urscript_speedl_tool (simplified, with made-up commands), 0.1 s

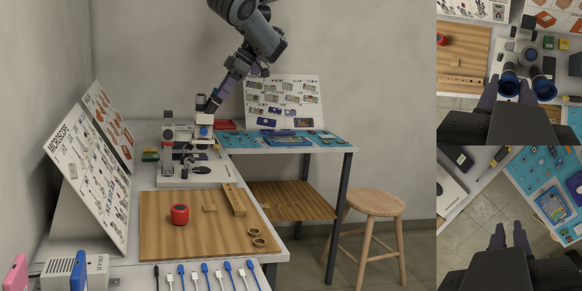R 153 179 1523, 0 100 0, 34 0 94, 17. L 21 220 1220, -51 86 -6, -12 0 99, 36. Base. Camera 515, 2 31 95, 100 -5 0

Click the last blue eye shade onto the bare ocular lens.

right: speedl(in_tool([0.000, 0.000, 0.000, 0.00, 0.00, 0.00]), a=5)
right: rq_move(208)
left: speedl(in_tool([0.000, -0.003, 0.026, 0.00, 0.00, 0.00]), a=5)
left: rq_move(184)
set_base([0.000, 0.000, 0.00])
